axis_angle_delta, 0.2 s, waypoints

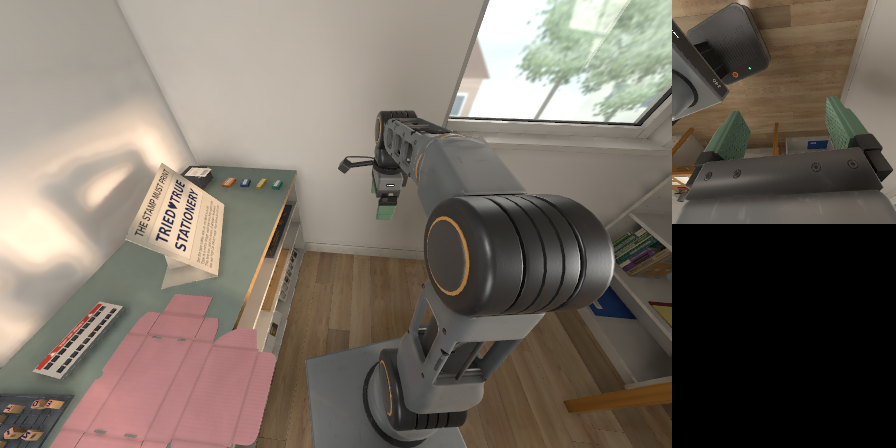R 438 -56 362, 0 0 -100, 98 -20 0, 94. Base. Head -11 46. Camera 19 150 741, 68 -14 -72, -20 -98 0

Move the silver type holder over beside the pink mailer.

base: 2.9 0.2 7.0
head: -0.1 -0.1
